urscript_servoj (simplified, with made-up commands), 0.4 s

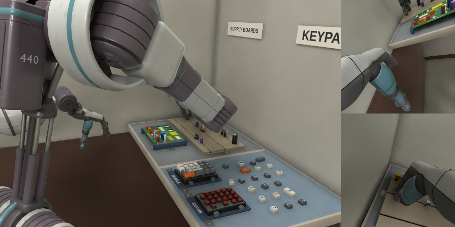R joints 70 7 -66 73 12 -87 101, 838 99 42, 16 18 -97, 76 -65 0, 0, tips 21 43 154, 24 71 156, 9 54 93. L joints -14 36 6 135 20 -65 22, 425 338 -13, 5 2 -100, -100 2 -5, 119, tips 21 14 152, 30 -130 154, 6 -130 154. Torso joints 534. Base. Camera -409 -621 528, 79 52 -32, 56 -83 2
right: servoj([1.2134, 0.1147, -1.1449, 1.2656, 0.2162, -1.5254, 1.7606])
right: rq_move(255)
right: set_thumb([0.021, 0.043, 0.154])
right: set_index([0.024, 0.071, 0.156])
right: set_middle([0.009, 0.054, 0.093])
left: servoj([-0.2388, 0.6368, 0.1044, 2.3500, 0.3563, -1.1258, 0.3818])
left: rq_move(0)
left: set_thumb([0.021, 0.014, 0.152])
left: set_index([0.030, -0.130, 0.154])
left: set_middle([0.006, -0.130, 0.154])
set_torso([0.534])
set_base([0.000, 0.000, 0.0000])

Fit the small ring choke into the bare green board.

right: servoj([1.2562, 0.1322, -1.2138, 1.2669, 0.2756, -1.5146, 1.8068])
right: set_thumb([0.022, 0.052, 0.151])
right: set_index([0.025, 0.062, 0.152])
right: set_middle([0.009, 0.054, 0.087])
left: servoj([-0.2374, 0.6371, 0.1049, 2.3516, 0.3564, -1.1271, 0.3823])
